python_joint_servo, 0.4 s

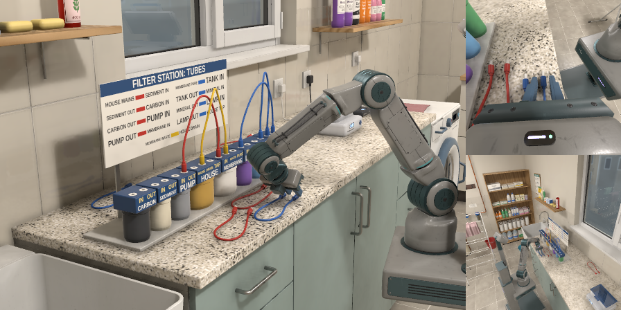R joints -36 27 -2 97 -30 97 -34, 442 132 931, -18 -75 -63, -97 24 0, 24. Torso joints 369. Base. Camera 5 1840 1523, 33 -91 -26, -94 -34 -2
arm.servo_j([-0.636, 0.478, -0.028, 1.694, -0.530, 1.688, -0.586])
arm.gripper.move(0.024)
torso.move(0.369)
base.move(0.000, 0.000, 0.000)

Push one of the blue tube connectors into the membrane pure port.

arm.servo_j([-0.636, 0.490, -0.026, 1.707, -0.531, 1.666, -0.574])
